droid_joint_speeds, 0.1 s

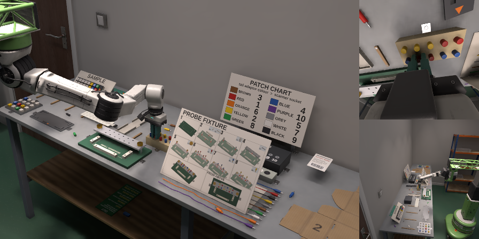R joints 71 74 -103 92 73 -78 24, 814 -282 57, 0 0 -100, 1 -100 0, 11. Torso joints 472. Base. Camera -480 -1333 1079, 71 50 -49, 59 -81 3

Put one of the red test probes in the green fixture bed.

[0.07, 0.17, 0.17, 0.22, 0.14, -0.21, 0.07, 1.00, 0.001, 0.000, 0.000, 0.00]
